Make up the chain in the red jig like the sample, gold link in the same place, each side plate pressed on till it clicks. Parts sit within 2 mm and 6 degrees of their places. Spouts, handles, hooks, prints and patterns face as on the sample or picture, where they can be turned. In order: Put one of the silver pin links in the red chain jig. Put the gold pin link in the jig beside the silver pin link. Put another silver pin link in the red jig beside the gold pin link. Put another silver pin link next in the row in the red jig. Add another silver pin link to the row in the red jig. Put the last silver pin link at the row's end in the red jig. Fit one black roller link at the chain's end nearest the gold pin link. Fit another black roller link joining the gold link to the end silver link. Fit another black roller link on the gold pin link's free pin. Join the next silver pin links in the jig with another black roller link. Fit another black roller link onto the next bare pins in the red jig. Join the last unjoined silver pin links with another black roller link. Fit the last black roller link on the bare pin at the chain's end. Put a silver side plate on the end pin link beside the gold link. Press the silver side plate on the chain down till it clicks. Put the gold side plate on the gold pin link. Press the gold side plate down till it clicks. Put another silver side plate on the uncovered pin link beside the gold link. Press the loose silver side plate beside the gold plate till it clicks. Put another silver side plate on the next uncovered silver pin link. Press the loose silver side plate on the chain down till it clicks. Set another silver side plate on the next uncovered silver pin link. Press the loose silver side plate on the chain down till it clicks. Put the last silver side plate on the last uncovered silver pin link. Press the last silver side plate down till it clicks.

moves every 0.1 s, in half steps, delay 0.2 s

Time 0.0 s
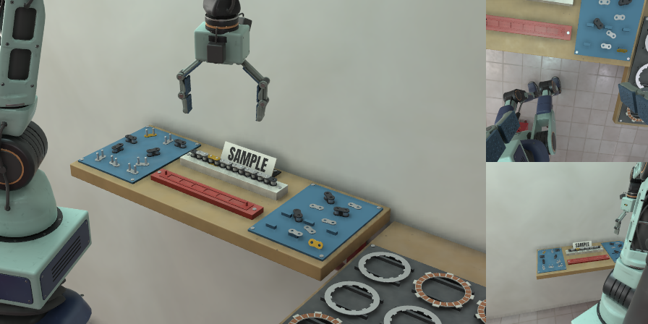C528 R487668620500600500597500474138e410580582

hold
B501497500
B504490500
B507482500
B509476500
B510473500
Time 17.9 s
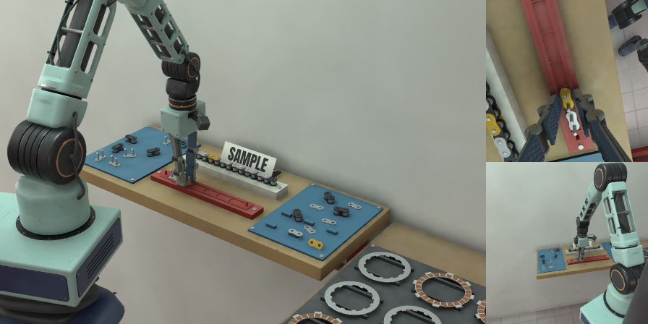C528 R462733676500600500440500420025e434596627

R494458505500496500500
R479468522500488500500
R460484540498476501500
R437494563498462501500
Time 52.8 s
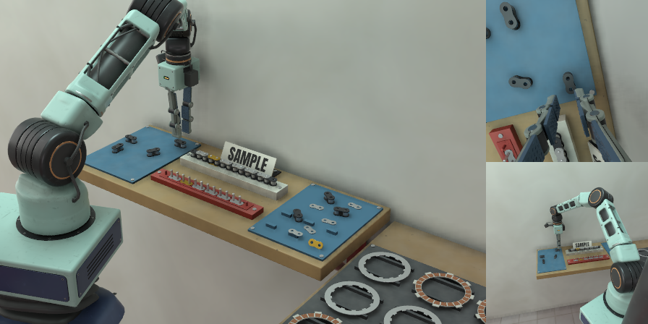C528 R455725728500600500561501580026e452625646

R500504500
hold
hold
R501508502
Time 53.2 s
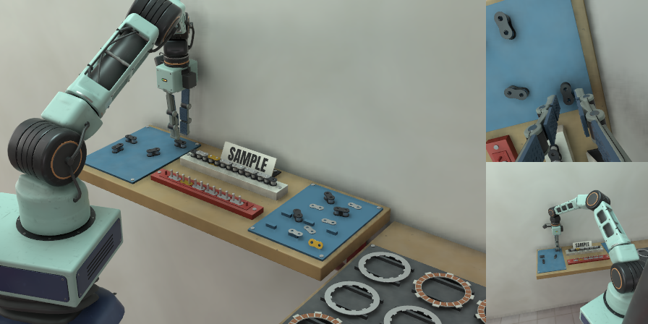C528 R454727729500600500561500580026e452626647

R501516502
R498524501
R498528501
R500524500
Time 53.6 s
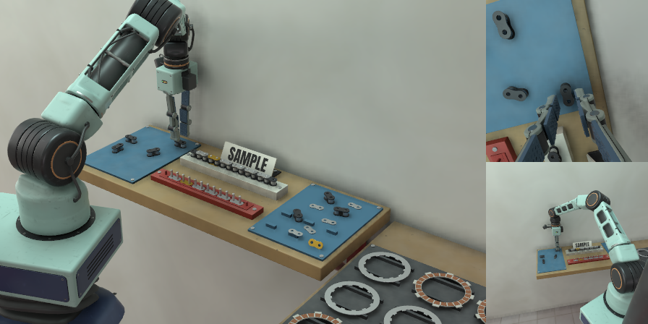C528 R454729729500600500561500580026e453627647

R500516500
hold
hold
R501500502500500500487
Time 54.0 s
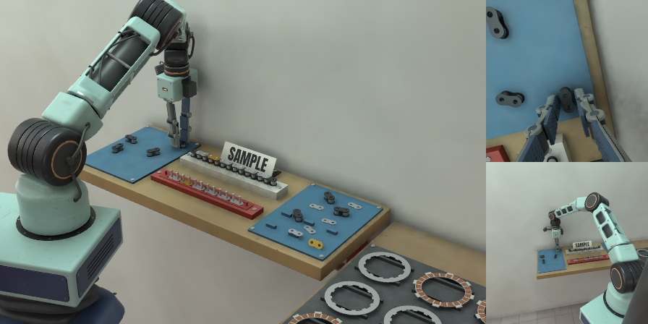C528 R454734729500600500561500580026e453629648

hold
R500500500
hold
hold
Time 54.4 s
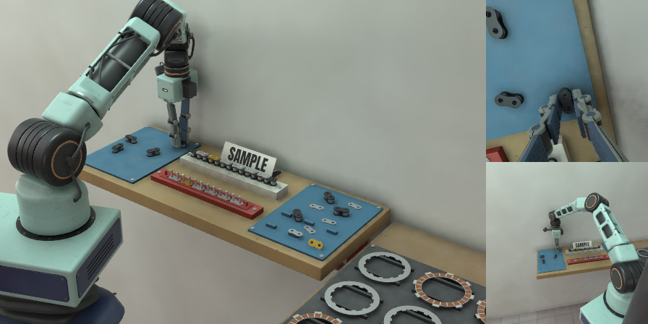C528 R454734729500600500561500579017e453629649

R500500500500500500494
hold
hold
R500490500
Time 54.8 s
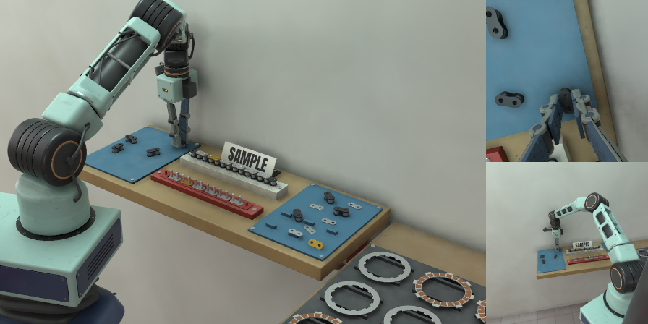C528 R454734729500600500561500580017e453629649

R500480497
R499464483
R497454464
R496456437
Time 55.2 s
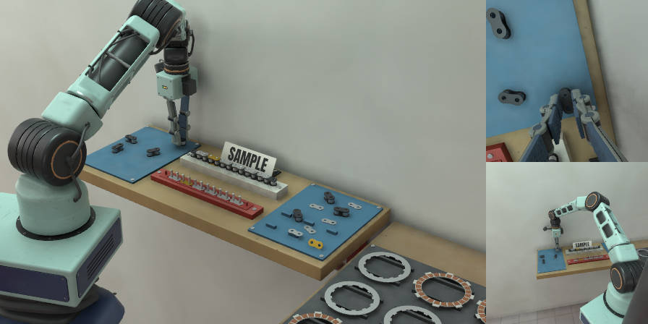C528 R454731729500600500561500580017e453628648

R493468414e512432434
R493484398
R493494391
R491498389
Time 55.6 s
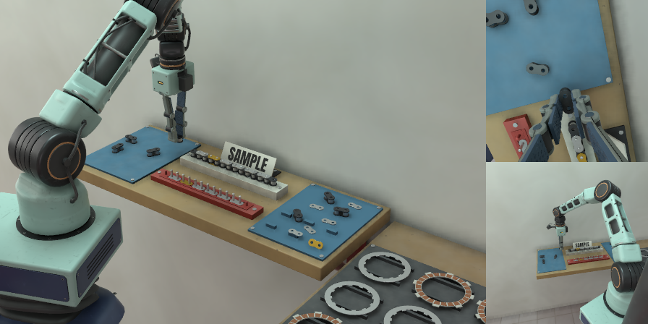C528 R453723714500600501561499580017e454615637

R492500397
R491502415
R493506437
R498510466
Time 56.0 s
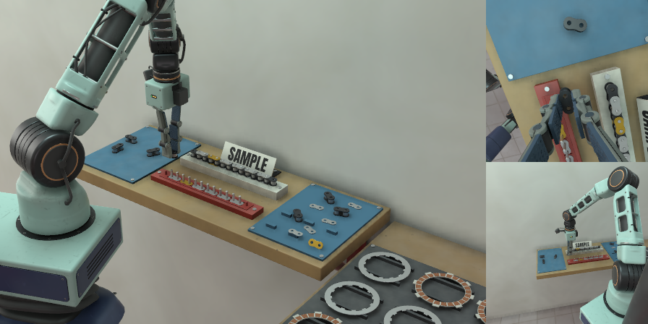C528 R452723689500600501561499580017e452599619

R500514487
R500510497
hold
hold
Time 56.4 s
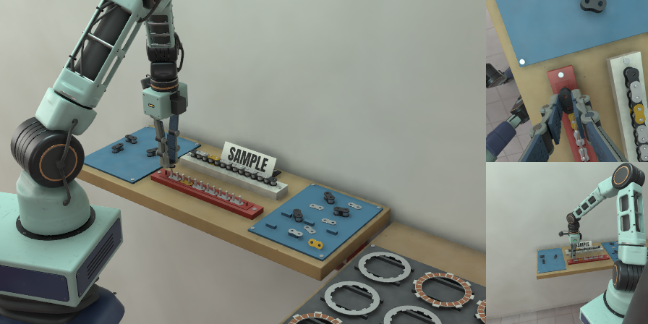C528 R451725684500600500560500580017e452598617

hold
R500502500
R499506498
R499510498
R500510500
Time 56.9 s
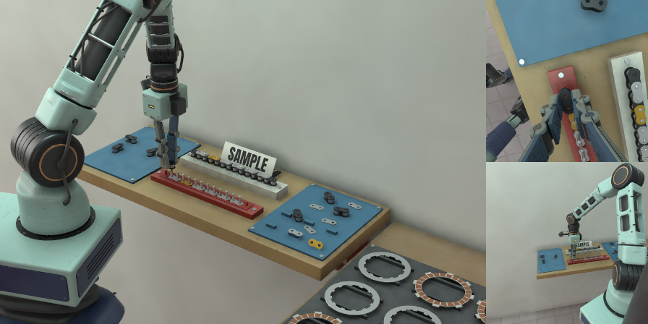C528 R451726684500600500560500580017e452599617

R500510500
R500510500
R500510500
R500510500
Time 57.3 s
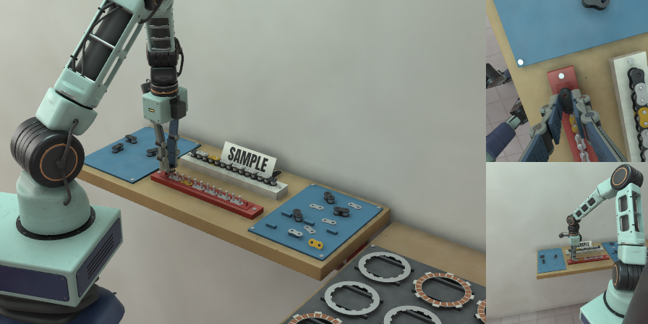C528 R451728684500600500561500580017e452599618

R500510500
R500512500
R500510500
R500506500
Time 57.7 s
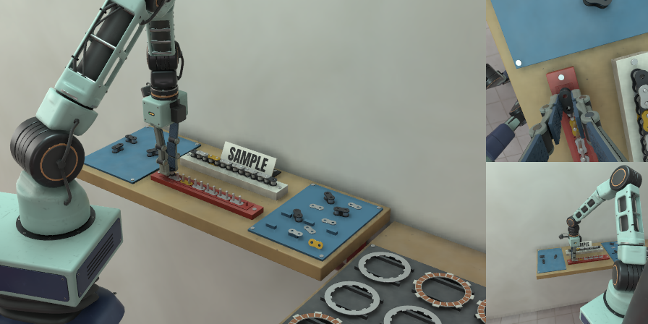C528 R451731684500600500560500580017e453601620

R500502500
hold
hold
R500500500500500500510
R500500500500500500509
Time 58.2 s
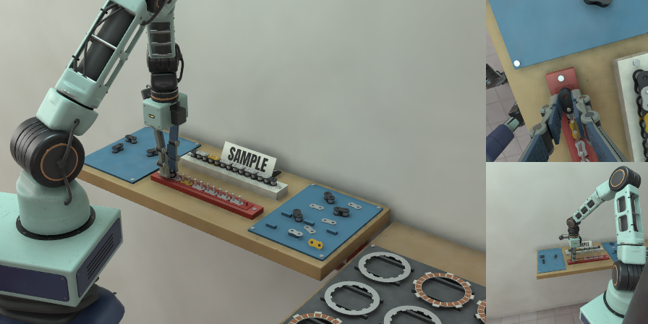C528 R451731684500600500560500580017e453601620

hold
hold
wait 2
R500490500
R500478500
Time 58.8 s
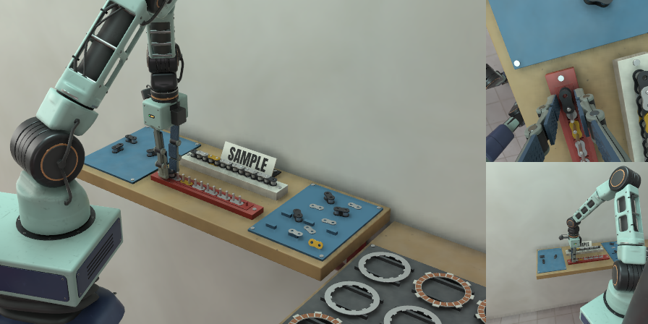C528 R451731684500600500560500580026e453601620

R500466503500504500500e498490481
R499464506500512500500e493488485
R497474512500532500500
R491490520500552500500
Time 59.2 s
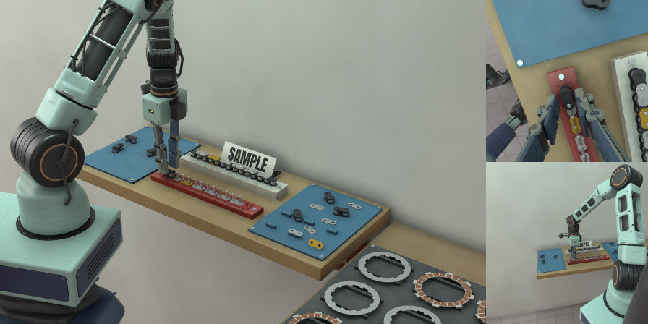C528 R451726684500600500562500578026e452599617

R486498531498570501500
R485500540498578501500
R482500548500580500500
R478500556500582500500
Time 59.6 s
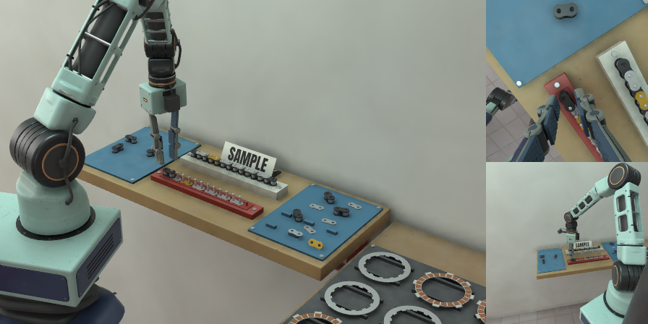C528 R449724688500600500586500552026e448598621

R474500561500584500500
R476502563500582500500
R476500560502582499500e474522544
R478500556502582499500
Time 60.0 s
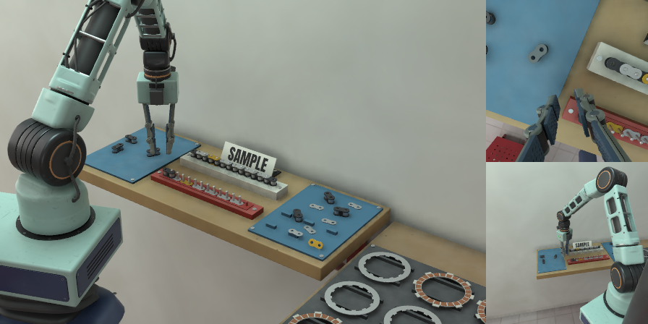C528 R445724700499600499600501493026e442601630

R482500548500582500500
R484500538500580500500
R490504529502566499500
R492508519502550499500
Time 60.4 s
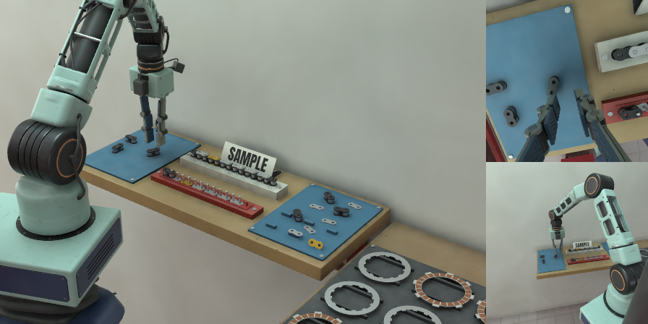C528 R440724712499600499577500436026e436606639

R497514510500530500500
R500518503500512500500
hold
R500504500
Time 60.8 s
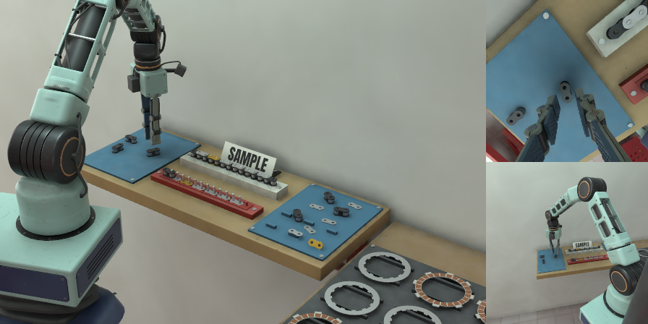C528 R438726716500600499547500412026e431608643

hold
hold
R498508501
R498516501500502500500
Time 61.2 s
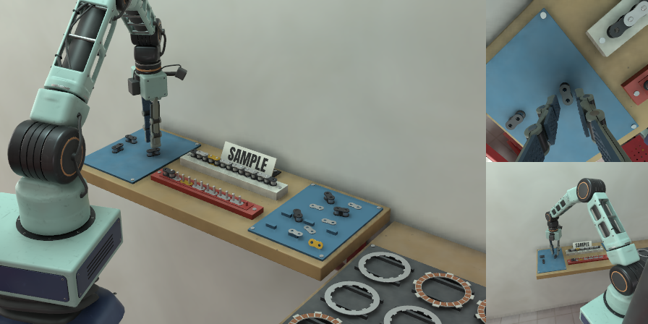C528 R438727717499600499546500411026e431609644

R500526500
R501530502
R500524500
R500514500
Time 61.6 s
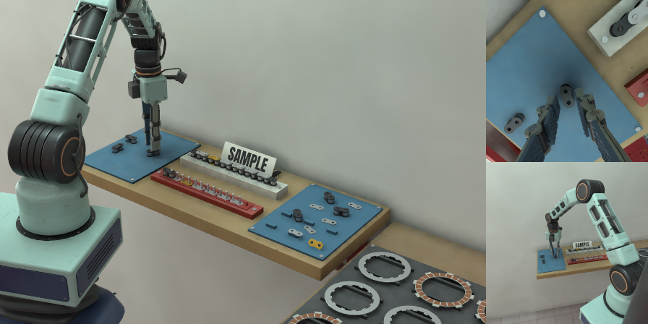C528 R438730717499600499546500411026e431610645

R502506499
hold
hold
R500500500500500500487
